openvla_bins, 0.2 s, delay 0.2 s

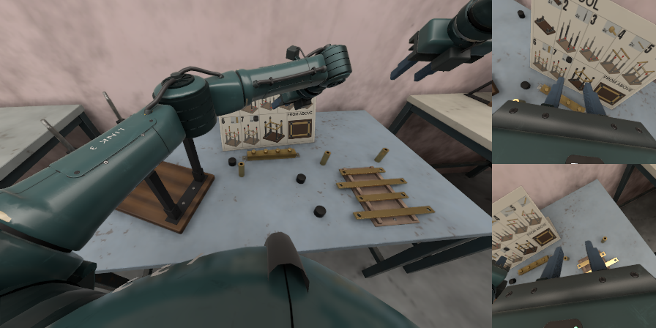R 391 -217 401, 13 8 99, 98 14 -14, 42. L 114 -196 541, -30 1 95, 91 -31 29, 37. Base. Head 10 46. Camera 484, 0 -70 -72

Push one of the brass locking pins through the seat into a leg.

128 128 128 128 128 128 98 135 161 152 117 131 123 87 128 128 128 128 128
